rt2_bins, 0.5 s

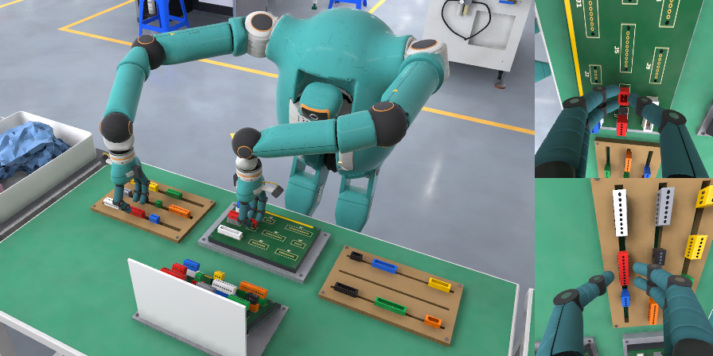R 530 -364 51, -5 0 -100, -100 0 5, 26, tips 0 -22 145, 12 20 147, -12 21 147. L 454 -50 60, -7 0 -100, 100 0 -7, 9, tips 0 13 145, 12 -13 147, -12 -13 147. Base. Camera 1302 399 880, -73 -35 -58, -44 90 2

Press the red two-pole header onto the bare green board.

0 128 128 120 128 128 128 203 128 128 128 128 128 128 128 128 128 128 128 119 126 128 128 255 128 128 128 128 128 128 128 128 128 128 128 128
